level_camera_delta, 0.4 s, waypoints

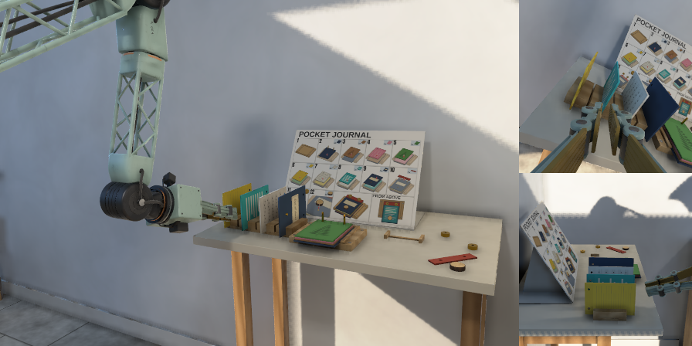R -105 348 1197, 58 34 74, 81 -31 -50, 13. Base. Camera 423, -1 19 98, 100 4 0

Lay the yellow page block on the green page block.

R453496534520501530500 B500500500
